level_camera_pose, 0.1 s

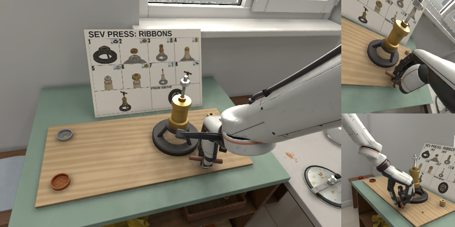R 157 514 403, 1 100 -1, 11 1 99, 14, tips 22 47 176, 33 81 178, 9 82 178, -14 58 85, -31 58 76. Camera 559, 7 65 75, 99 -10 0
R539628351501600499511501599014t500500500i500500500m500500500r500500500l500500500

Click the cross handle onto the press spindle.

R539625351501600499511501599000t501520494i498490497m499488495r500501497l500500498
